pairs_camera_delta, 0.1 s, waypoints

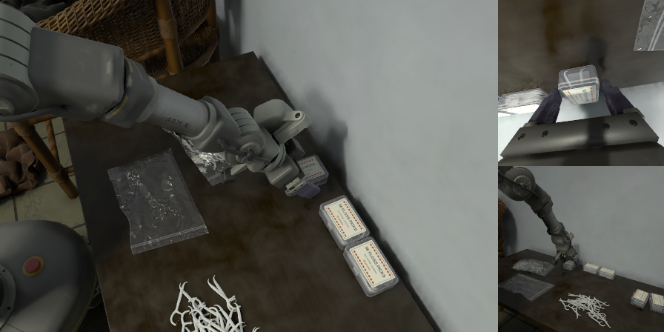R 103 15 808, 54 27 80, -39 -76 52, 78. Camera 1156, -1 -56 -83

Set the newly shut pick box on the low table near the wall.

position x=-1 y=-3 z=-3 rotation rx=+0.0 ry=+0.2 rz=+0.5
